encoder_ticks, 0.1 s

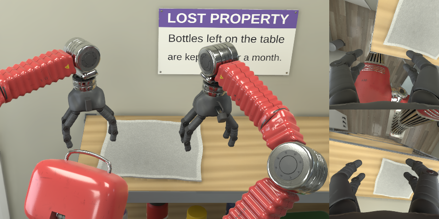R joints -6 138 38 93 -37 103 108, 359 -313 163, 4 4 -100, -22 98 3, 100, tips 18 -58 147, 18 57 147, -18 57 147, -18 -57 147. L joints 150 7 -118 72 -27 96 -22, 405 -7 142, -4 -4 -100, 23 -97 3, 99, tips 18 58 147, 18 -57 147, -18 -57 147, -18 57 147. Torso joints 741. Camera -812 -161 956, 86 -3 -51, -2 -100 2
1976,3623,2476,3106,1628,3219,3280,100,18,-58,147,18,57,147,-18,57,147,-18,-57,147,3750,2123,710,2871,1744,3141,1793,99,18,58,147,18,-57,147,-18,-57,147,-18,57,147,741

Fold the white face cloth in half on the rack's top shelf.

1953,3604,2503,3111,1621,3192,3195,86,18,-53,147,18,46,147,-18,46,147,-18,-46,147,3745,2112,692,2857,1772,3128,1886,85,18,53,147,18,-46,147,-18,-46,147,-18,46,147,741
